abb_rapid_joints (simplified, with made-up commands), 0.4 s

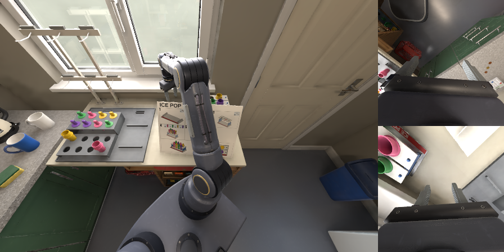R joints 4 39 -25 62 -4 74 -22, 552 -419 167, 0 0 -100, 0 100 0, 52. L joints 28 1 2 81 -18 89 -28, 343 464 322, 0 0 -100, 0 100 0, 110. Torso joints 582. Base. Head -45 53. Camera 26 -52 688, 43 -43 -80, -70 -71 0
T_ROB_R: MoveAbsJ [4.1,38.7,-24.7,61.6,-3.6,74.1,-21.9], v10, fine, tool0;
T_ROB_R: g_MoveTo 52.3;
T_ROB_L: MoveAbsJ [28.1,0.9,1.8,80.7,-18.0,89.3,-27.5], v10, fine, tool0;
T_ROB_L: g_MoveTo 110.0;
Set_torso [581.7];
Set_base [0.0,0.0,0.0];
Set_head [-44.7,52.6];

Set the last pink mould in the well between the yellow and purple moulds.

T_ROB_R: MoveAbsJ [-4.3,43.8,-23.4,58.4,-3.7,75.6,-11.7], v300, fine, tool0;
Set_head [-44.6,52.6];
